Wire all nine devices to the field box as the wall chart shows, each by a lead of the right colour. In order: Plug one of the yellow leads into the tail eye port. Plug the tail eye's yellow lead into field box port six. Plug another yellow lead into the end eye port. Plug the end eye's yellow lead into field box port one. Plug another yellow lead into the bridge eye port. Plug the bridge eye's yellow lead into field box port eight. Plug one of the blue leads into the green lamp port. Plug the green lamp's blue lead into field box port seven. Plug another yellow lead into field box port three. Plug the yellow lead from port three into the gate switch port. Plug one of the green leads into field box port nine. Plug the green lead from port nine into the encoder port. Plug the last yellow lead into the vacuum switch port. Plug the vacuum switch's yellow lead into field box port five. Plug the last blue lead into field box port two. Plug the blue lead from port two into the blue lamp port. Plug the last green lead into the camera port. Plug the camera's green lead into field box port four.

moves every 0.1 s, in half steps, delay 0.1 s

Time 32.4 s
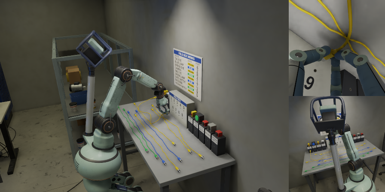C522 R530724710523597508444506583006t500478646i502502645m492501647e457619659

R519482511501488496500
R519490509500492498500
R511496506
hold
hold
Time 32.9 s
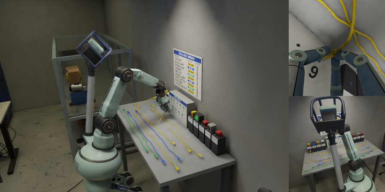C522 R534721712524596510439507579006t500478646i502502645m492501647e458620659

hold
R502500500
R504498503
R506498503
R508500503
R510500503
